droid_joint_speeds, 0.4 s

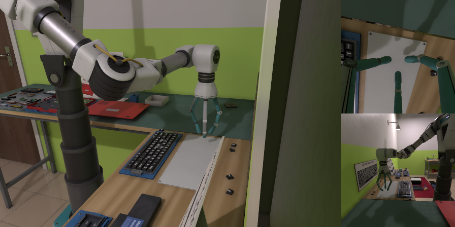R joints 49 10 -73 88 49 -95 94, 526 60 45, -1 -1 -100, 91 -41 0, 33, tips 0 -23 199, 20 11 200, -20 11 199. Torso joints 486. Base. Camera 628 -825 474, -24 90 -37, 97 25 -3

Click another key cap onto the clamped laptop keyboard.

[0.29, -0.35, -0.10, -1.03, 0.22, 0.36, -1.06, 0.81, 0.000, 0.000, 0.000, 0.000, 0.000, 0.000, 0.000, 0.000, 0.000, 0.000, 0.000, 0.000, 0.000]
